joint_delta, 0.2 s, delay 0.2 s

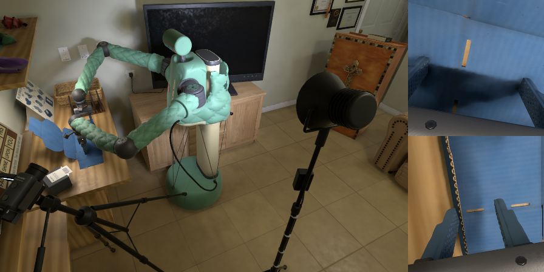R joints 105 42 -115 108 -78 63 -36, 744 -132 210, 0 19 -98, 99 12 2, 44. L joints 81 30 -91 96 81 -85 68, 791 36 135, 0 0 -100, 3 -100 0, 110. Torso joints 600. Base. Camera 621 1563 1247, -33 -72 -61, -91 41 1

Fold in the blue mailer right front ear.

R535537484562464526441478 L493501496498495507498501 T499 B500500500
